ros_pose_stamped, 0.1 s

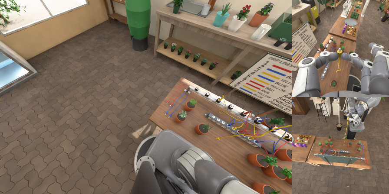R 388 -209 657, 16 -82 -56, -97 -23 5, 6, tips 0 -17 159, 30 94 176, 0 12 161, -30 95 176. Base. Head 35 61. Camera -6 194 858, 40 28 -87, 57 -82 0
pose: {position: {x: 0.3881, y: -0.2094, z: 0.6570}, orientation: {x: 0.698, y: -0.539, z: 0.354, w: 0.311}}
gripper: {position: 0.0059}
thumb: {thumb_x: 0.0000, thumb_y: -0.0174, thumb_z: 0.1587}
index: {index_x: 0.0303, index_y: 0.0938, index_z: 0.1762}
middle: {middle_x: 0.0000, middle_y: 0.0118, middle_z: 0.1610}
ring: {ring_x: -0.0303, ring_y: 0.0947, ring_z: 0.1760}
base: {forward: 0.0000, left: 0.0000, turn_left: 0.000}
head: {pan: 0.612, tilt: 1.061}

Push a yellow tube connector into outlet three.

pose: {position: {x: 0.3883, y: -0.2095, z: 0.6572}, orientation: {x: 0.698, y: -0.539, z: 0.354, w: 0.311}}
gripper: {position: 0.0000}
thumb: {thumb_x: 0.0000, thumb_y: -0.0093, thumb_z: 0.1538}
index: {index_x: 0.0303, index_y: 0.0932, index_z: 0.1770}
middle: {middle_x: 0.0000, middle_y: -0.0003, middle_z: 0.1539}
ring: {ring_x: -0.0303, ring_y: 0.0948, ring_z: 0.1759}
base: {forward: 0.0000, left: 0.0000, turn_left: -0.001}
